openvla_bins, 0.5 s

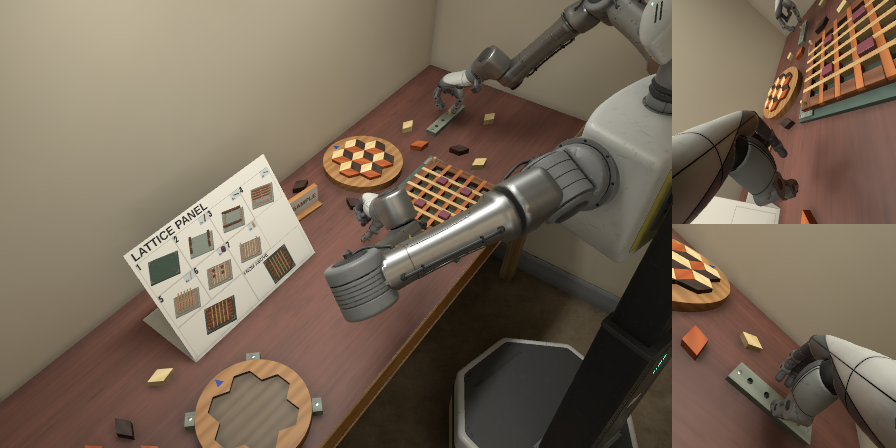R 362 -378 1893, 2 63 77, -83 -42 36, 26, tips 15 30 134, 26 71 136, 6 72 135, -11 43 71. L 74 14 1494, -32 63 70, 3 75 -66, 21, tips 14 -25 134, 17 -77 136, 7 -47 80, -11 -43 71. Base. Camera 1966, -2 -70 -71

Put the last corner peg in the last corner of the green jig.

141 118 152 127 138 138 65 128 128 128 128 128 128 128 128 128 128 128 128 128 128 128 128 128 128 51 128 128 128 128 128 128 128 128 128 128 128 128 128 128 128
